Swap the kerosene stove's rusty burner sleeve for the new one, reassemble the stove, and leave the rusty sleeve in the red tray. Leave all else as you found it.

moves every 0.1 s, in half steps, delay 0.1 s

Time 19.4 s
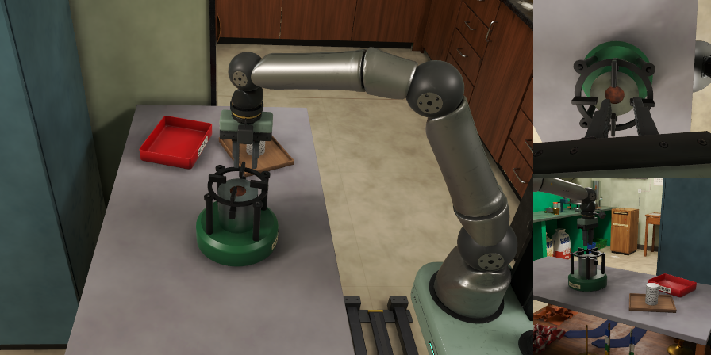C537 R495683502500600500600500491030e577612466

R493508528500516500500
R495504512500506500500
hold
hold
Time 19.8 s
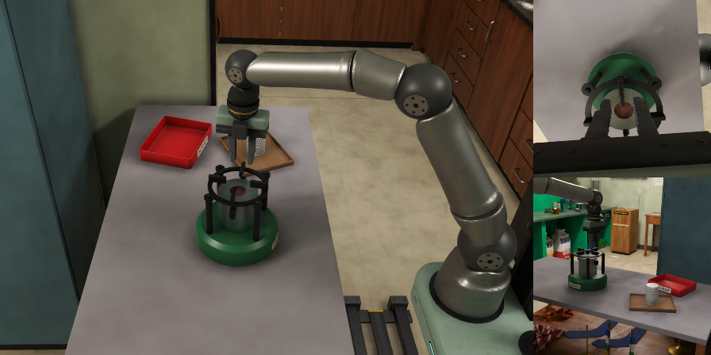C537 R494684506500600500599500484030e575613467

R501504498
R500520497
R498536496
R498540499
R500534500
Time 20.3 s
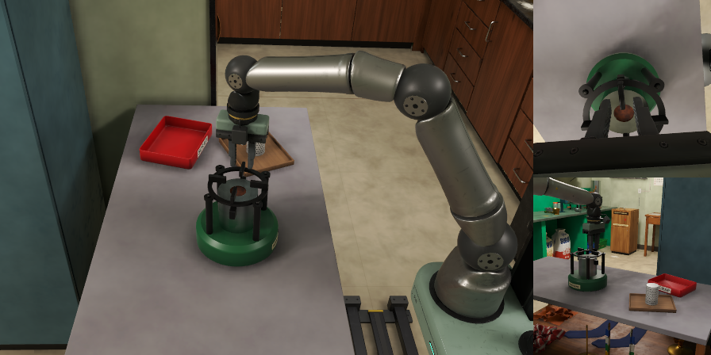C537 R494690506500600500599500484030e574614467

R500518500
hold
hold
R500500500500500500470
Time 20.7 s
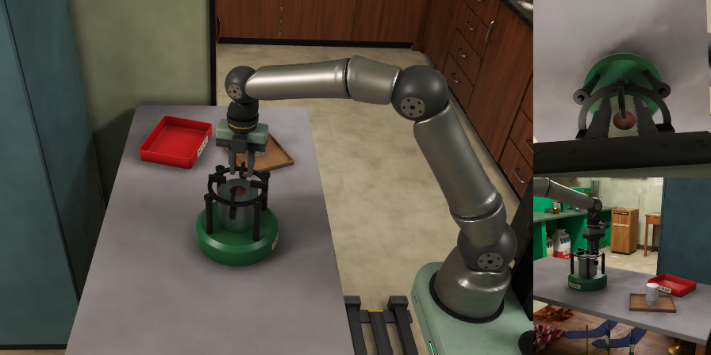C537 R494693506500600500599500484030e573614467

hold
hold
hold
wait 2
R501482498
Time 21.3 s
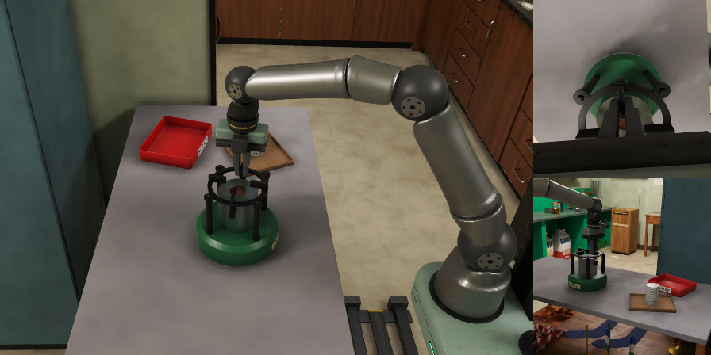C537 R494693506500600500599500484008e573614467

R499464494
R494450469
R490448443
R488460417
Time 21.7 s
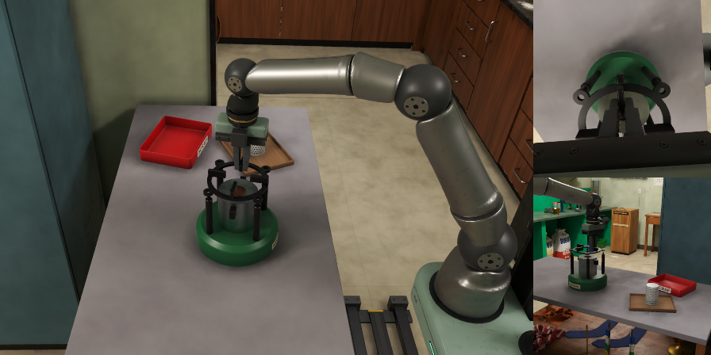C537 R493685501500600500599500484008e576613464

R485482405
R483506398
R483526401
R485546408
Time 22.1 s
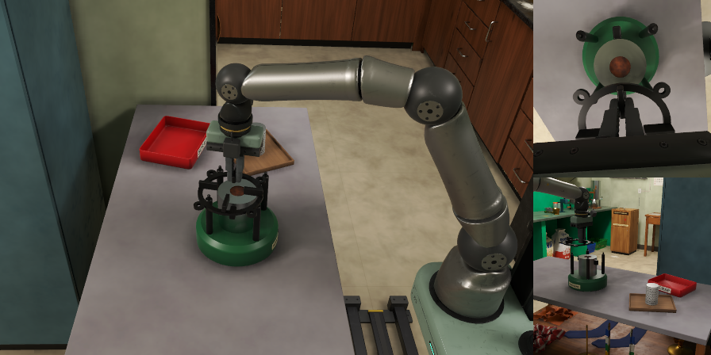C537 R489684477500600501599500484008e576612457

R488560417
R489574431
R489586444
R493594458
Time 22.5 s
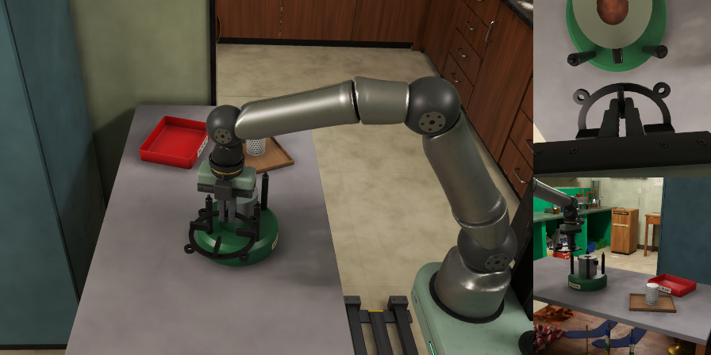C537 R487698463500600501599500484008e572614452

R497598469
R498596480
R498590490
R500568497
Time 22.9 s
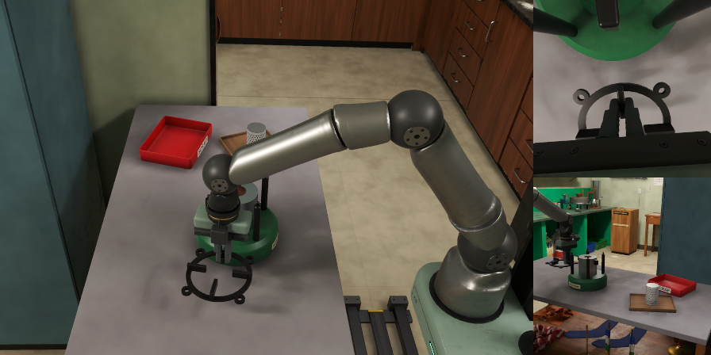C537 R486720457500600500599500484008e564620449

R501546498
R500520500
hold
R502498501
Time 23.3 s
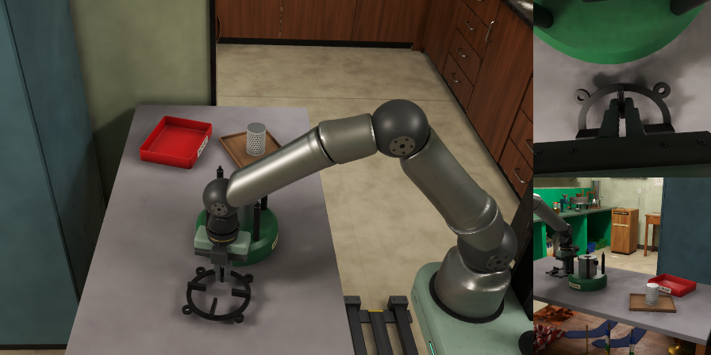C537 R486729457500600500599500484008e562622449

hold
R500500500
R500510500
R500520500
R500522500
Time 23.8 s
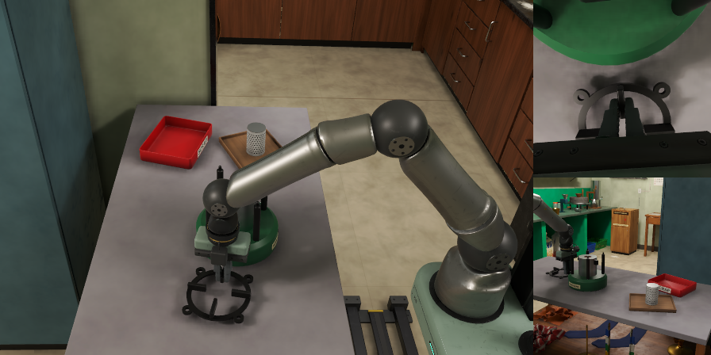C537 R486731457500600500599500484008e561623449

R500516500
R500508500
hold
hold
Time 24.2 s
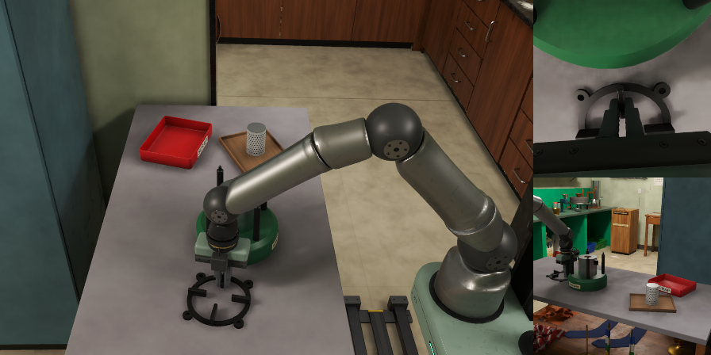C537 R486734457500600500599500484008e560624449

R500502500500500500523
hold
hold
hold
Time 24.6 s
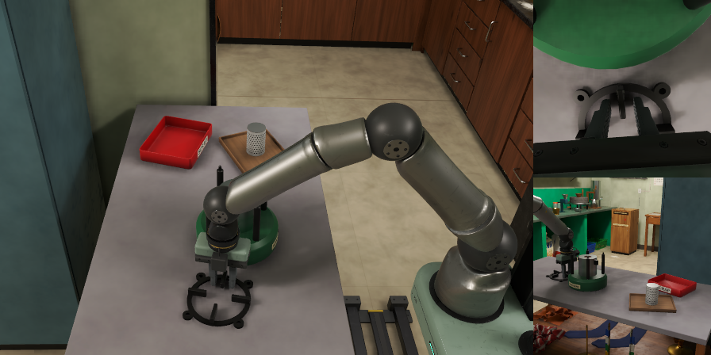C537 R486734457500600500599500484031e560624449

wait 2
R500484500
R500464500
R501442506
R503424513
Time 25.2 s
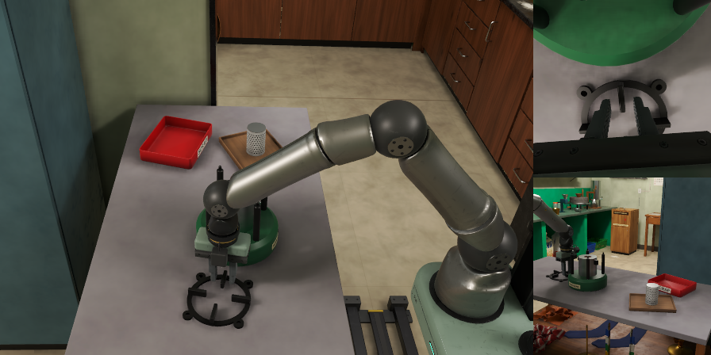C537 R486727457500600500599500484031e563621449

R505412519
R504406524
R505408532
R505410541500500500540
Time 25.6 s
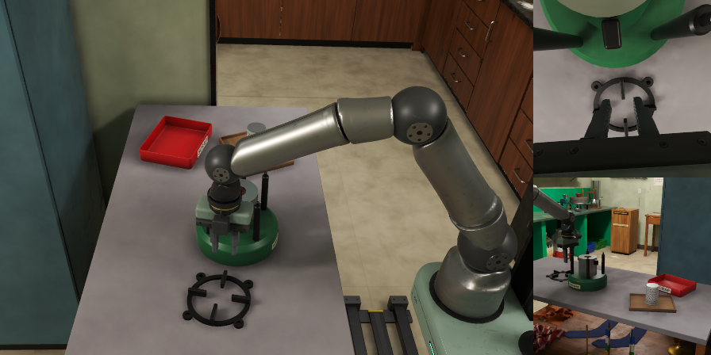C537 R487707463500600500599500484031e571615452

R508418550500500500540
R510426560500500500540
R513440573500500500540
R514456581501500498540
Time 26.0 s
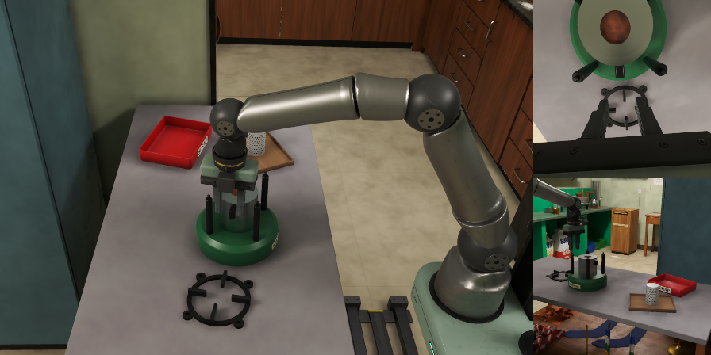C537 R489690476499600500599501484067e576612456

R514478584501500498540
R512496580500500500535
R510506563e497504529
R507508539
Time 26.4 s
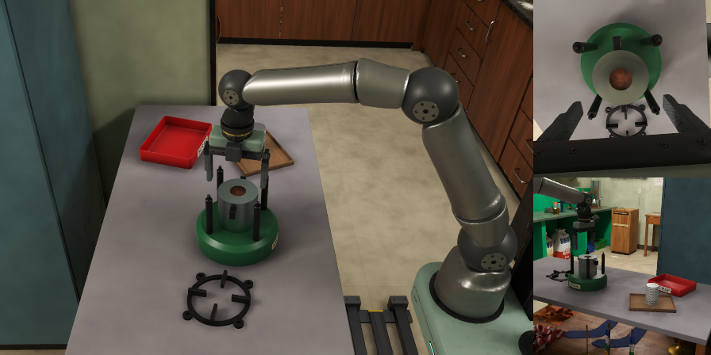C537 R492688494500600500599500484110e576612462

R503506518
R501502506
hold
R500500500
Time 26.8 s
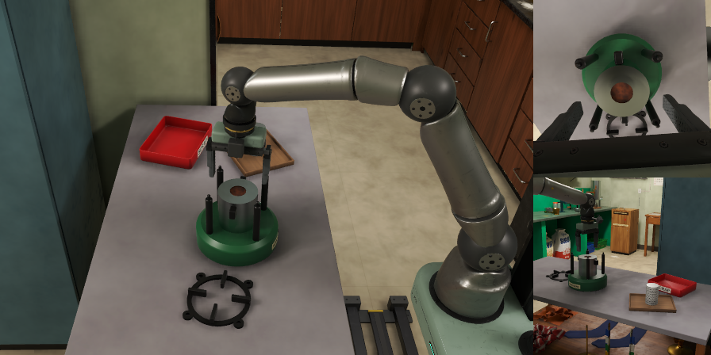C537 R492688496500600500599500484110e575613464

R498504499
R500520500
R500540500
R500560500
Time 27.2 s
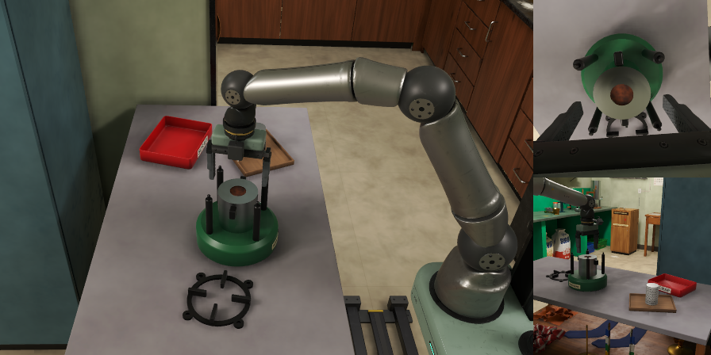C537 R492695496500600500599500484110e574613464

R500570500
R500558500
R500538500
R500518500
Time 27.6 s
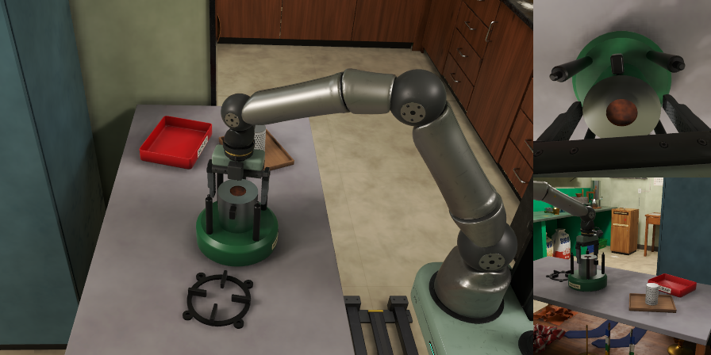C537 R492705496500600500599500484110e571615464

hold
hold
R500500500500500500469
hold
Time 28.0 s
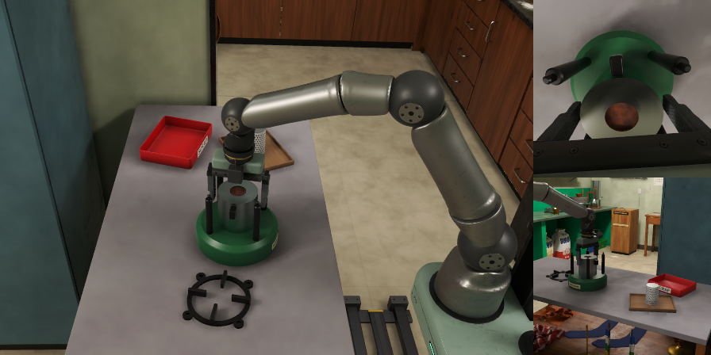C537 R492706496500600500599500484095e571615464

hold
R500500500
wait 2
R500482500
R500460500
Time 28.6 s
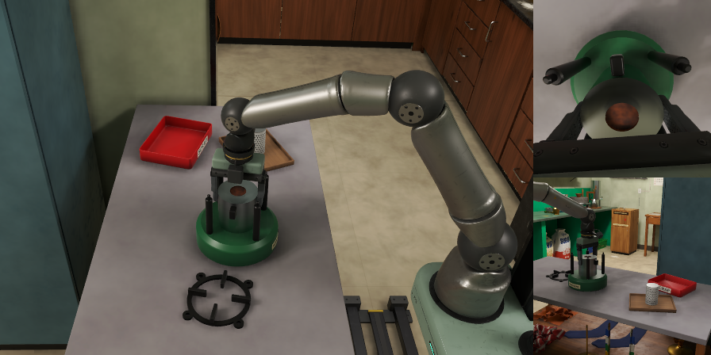C537 R492705496500600500599500484093e571615464

R500432500
R500410500
R503400503
R509400508
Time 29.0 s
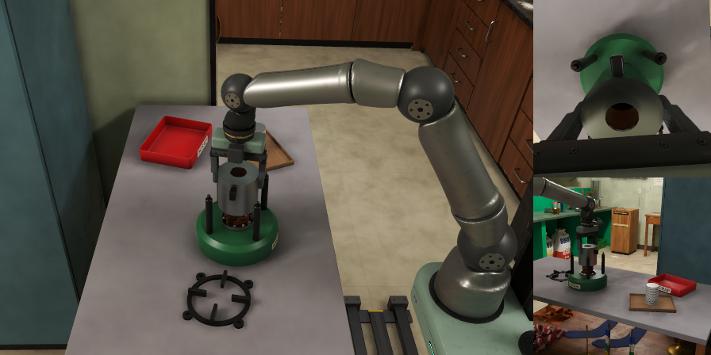C537 R493686496500600500599500484093e576612463

R525410520
R545424534
R563446549
R577470558
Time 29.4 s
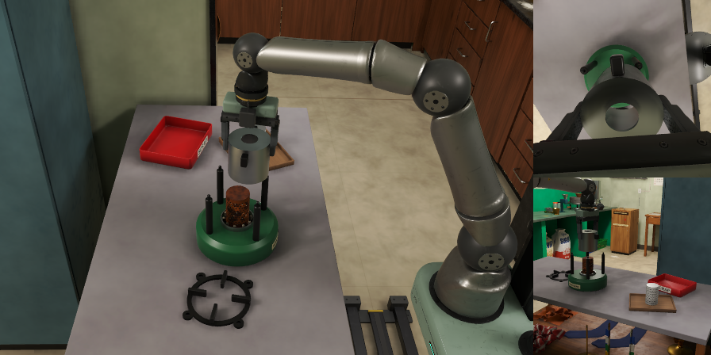C537 R502670503500600500599500484093e584608465

R583496563
R580518563
R572542557
R565562550
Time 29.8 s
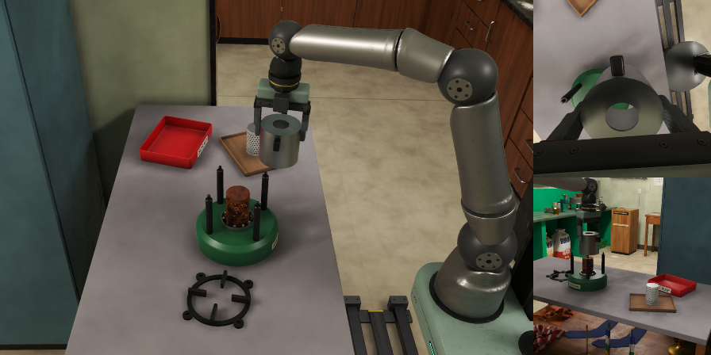C537 R519674516500600500599500484093e594604466

R551578539
R537590528
R523598516
R512602507
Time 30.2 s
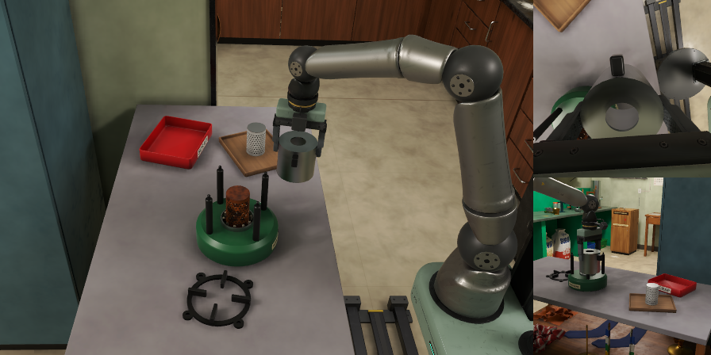C537 R528696523500600500599500484093e594605468

R503598503
R500590500
R500570500
R500548500
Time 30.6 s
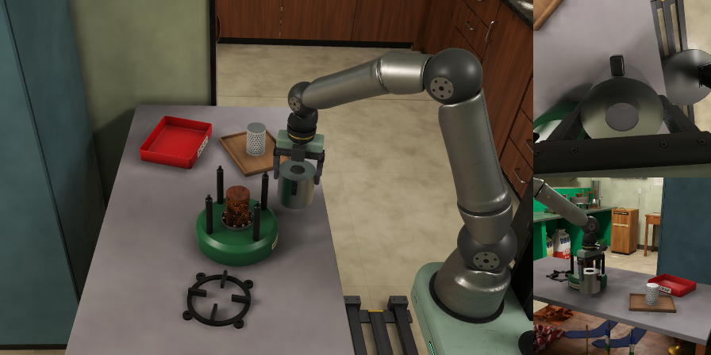C537 R529715524500600500599500484093e586608472

R500522500
hold
hold
hold
hold
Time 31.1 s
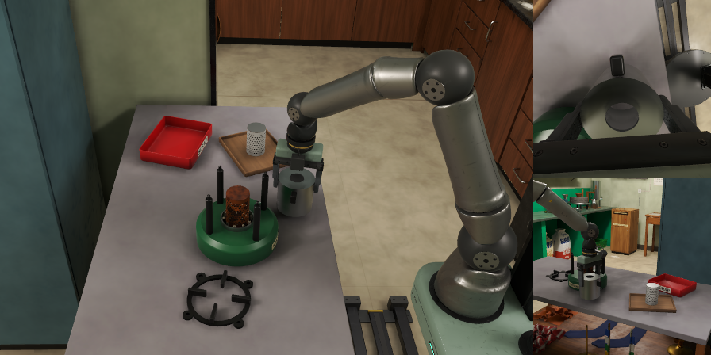C537 R529716524500600500599500484093e585609472

R500510500
R500522500
R500524500
R501518498
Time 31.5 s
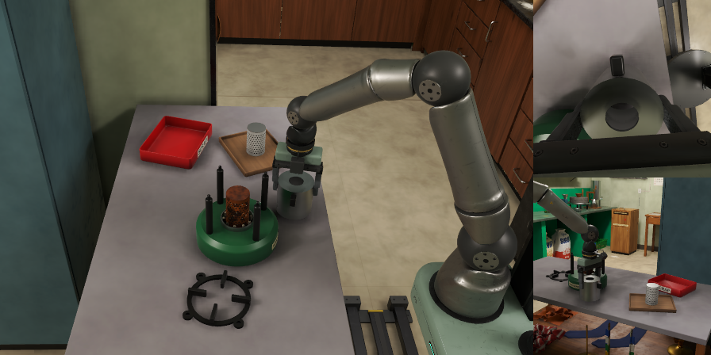C537 R529721523500600500599500484093e583610473

R500510500
R500502500
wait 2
R500502500500502500517
hold
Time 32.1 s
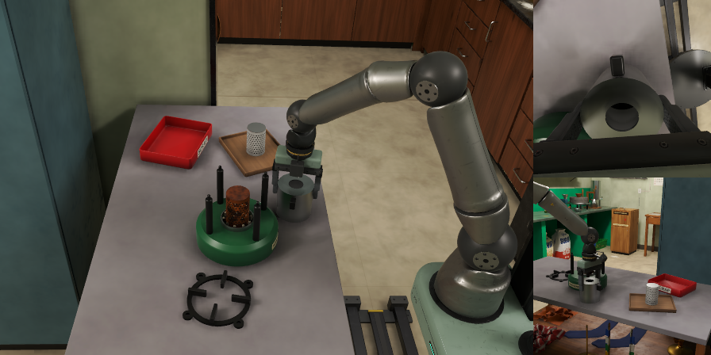C537 R529721523500600500599500484093e583610473

hold
hold
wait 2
R500480500
R500458500
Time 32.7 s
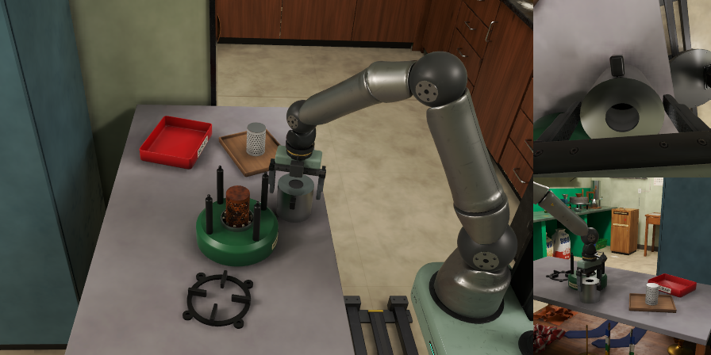C537 R529721523500600500599500483110e583610473

R495434496
R489414491
R474410478504500498500
R455416466507500498470
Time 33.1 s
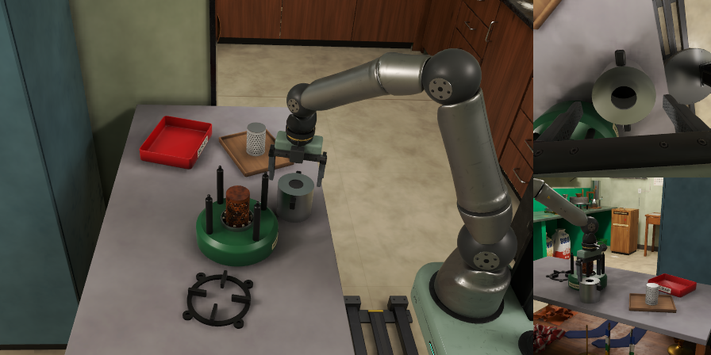C537 R527705522500600501599500483110e590606469

R439432455510498498500
R431446449513500497500
R422460444515500497500
R419472441515500497500
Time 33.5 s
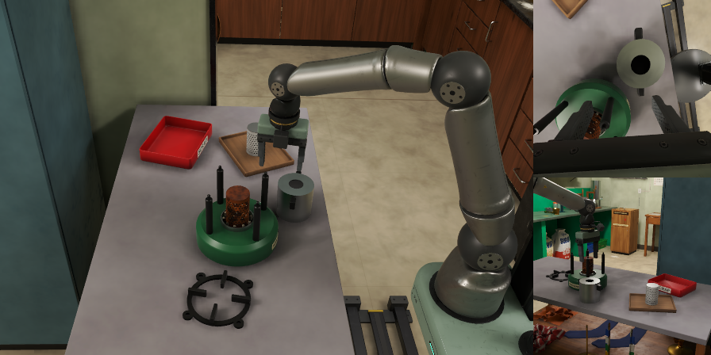C537 R513691511502600509599500483080e586607463

R420484440515500497500
R425494444514500499500
R442500457511500499500
R463502472510500498500
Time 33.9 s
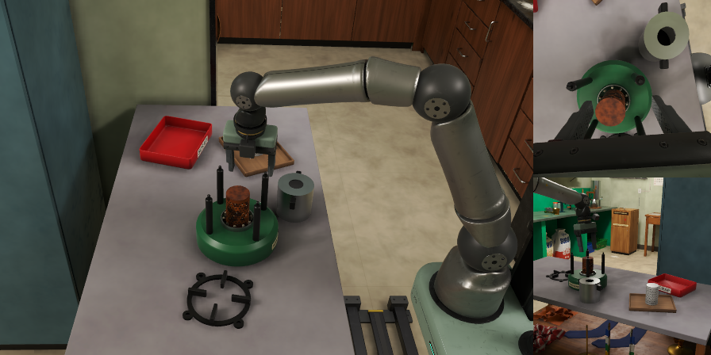C537 R495688498504598521599500483080e577612458

R482502488
R495500496502500501500
hold
R500500500
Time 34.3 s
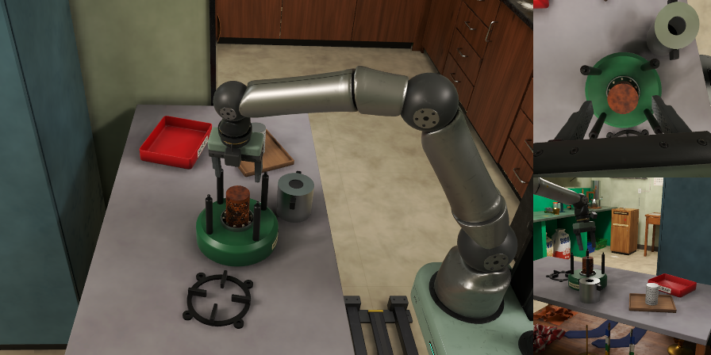C537 R493688496504597524599500483080e575612457

R499504502
R502520501
R502542501
R500562500
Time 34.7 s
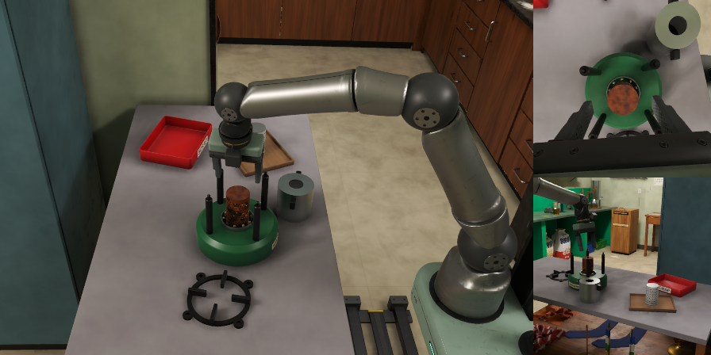C537 R493692496504597524599500483080e574613457

R500574500e482510506
R500560500
R500540500
R500518497
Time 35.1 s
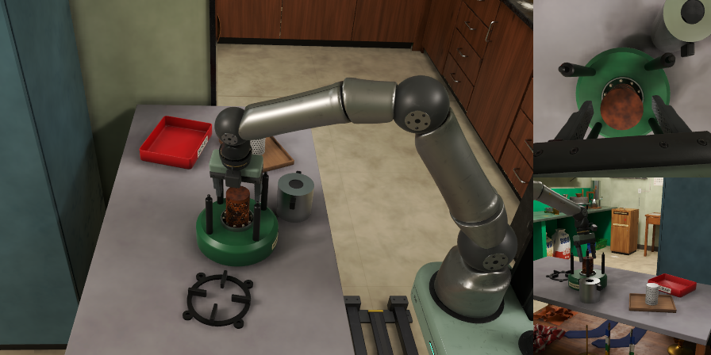C537 R493705497504597524599500483080e570615457

hold
hold
R500500500500500500461
hold
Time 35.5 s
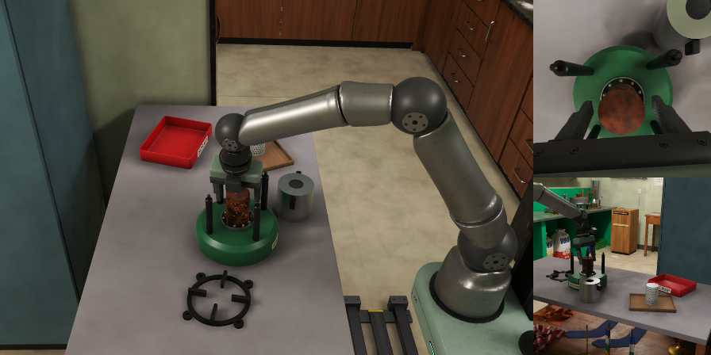C537 R492706496504597524599500483080e570615457

hold
hold
hold
hold
R500484500
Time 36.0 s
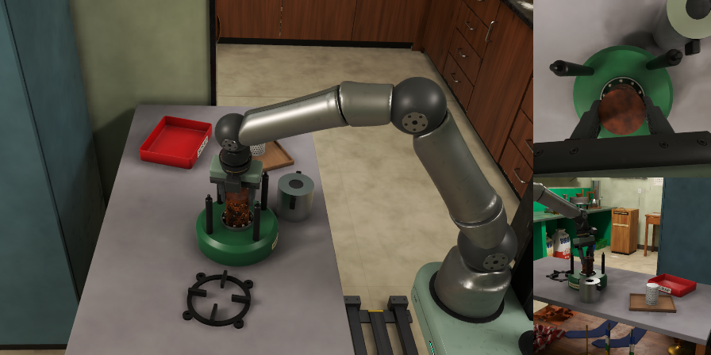C537 R493706496504597524599500483054e570615457

R500462500
R499436502
R495416503
R487404510500498500500
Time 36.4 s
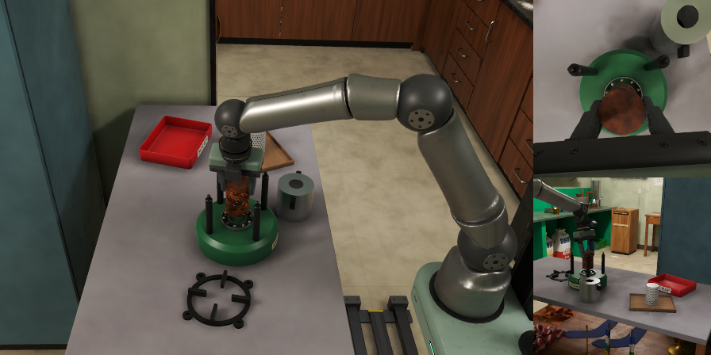C537 R492693497504597524599500483054e574613457

R478404518500494500500
R462416531500482500500
R447430542500472500500
R437456552500466500500
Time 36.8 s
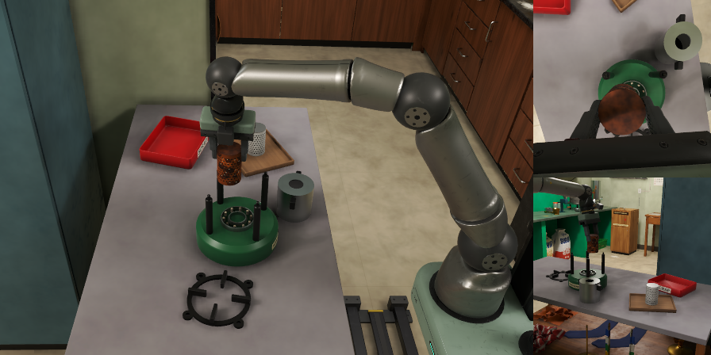C537 R484674503501597524600500496054e569616461

R429486555500462500500
R425516557500462500500
R426540558502464501500
R433560554502464501500
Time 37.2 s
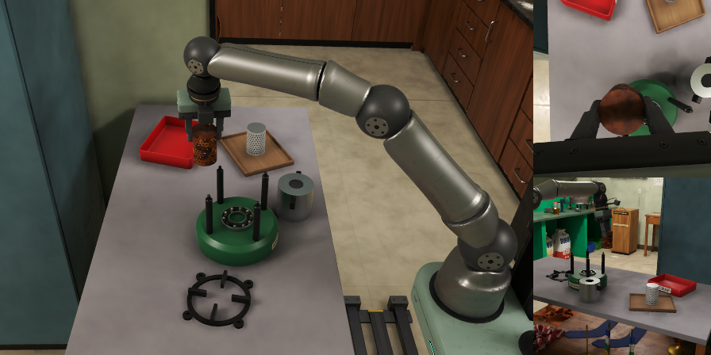C537 R468676516495597523597499525054e556630471

R439572546502462501500
R446580541500462503500
R452584536499462502500
R458584533500462500500
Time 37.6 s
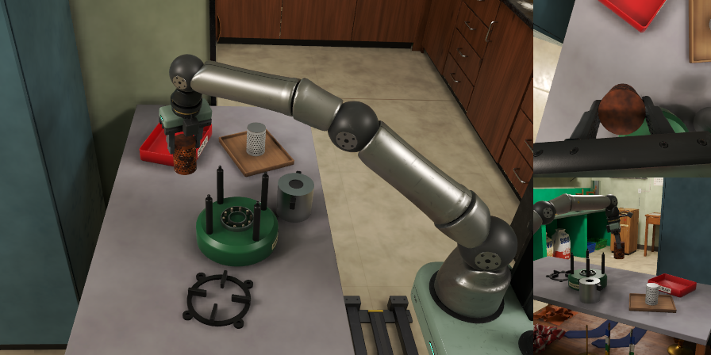C537 R456693525488597520586500552054e547644480

R463580526502464501500
R473560517502470501500
R484540510500478500500
R492520504499488502500
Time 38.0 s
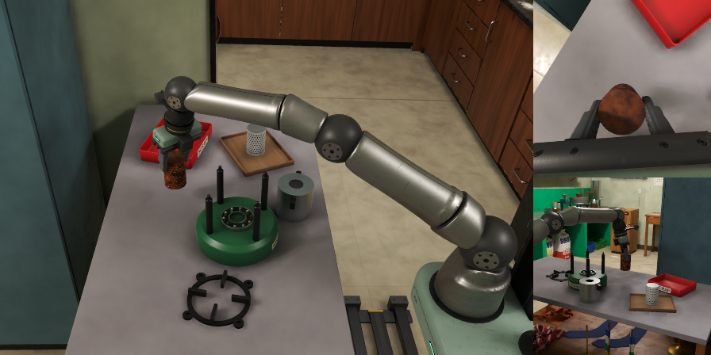C537 R450707529483597518571500570054e543653485

R499506502
R502498501500500500500
hold
hold
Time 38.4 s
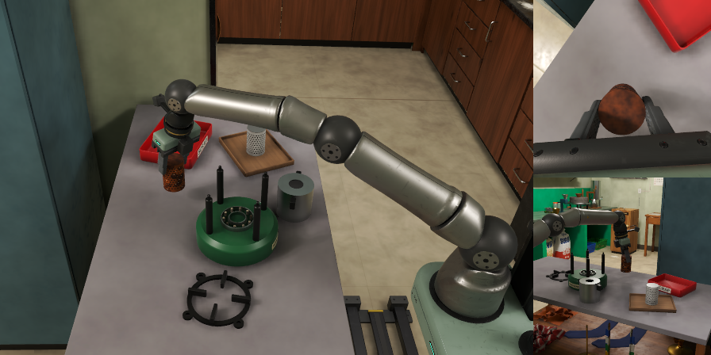C537 R449708529483597517570500571054e543653485

B500499500
B500492500
B500480500
B500466500
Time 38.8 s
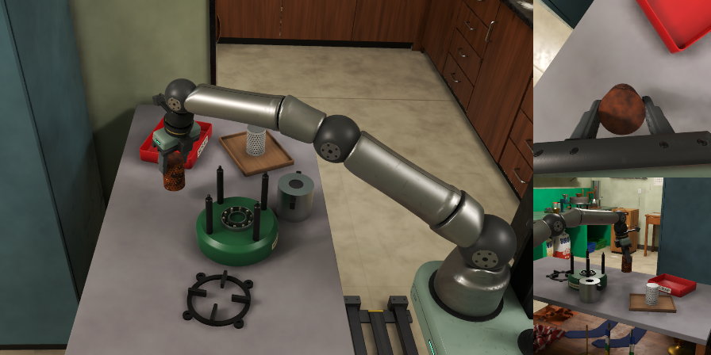C537 R449708533483597517570500571054e543653489

B500454500
B499445500
R500500500 B499441499
B500442499
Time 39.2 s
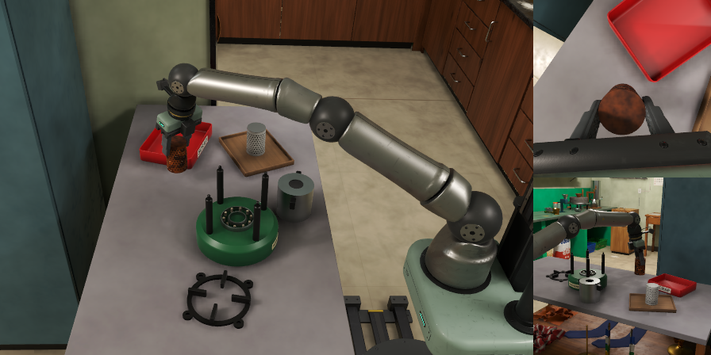C537 R449708557483597517570500571054e543653513

B500446500
B500454500
B500464500
B500477500
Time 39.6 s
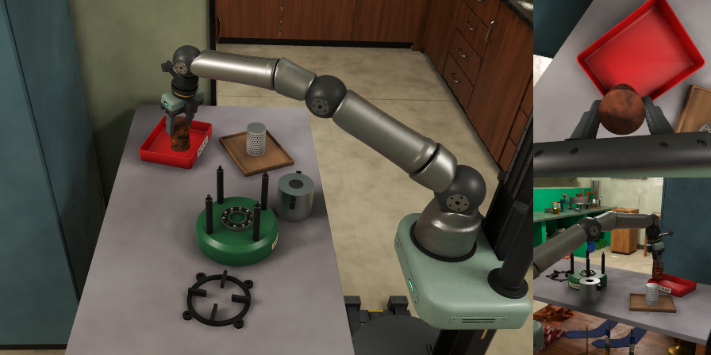C537 R448708578483597517570500571054e542653534

hold
hold
hold
hold
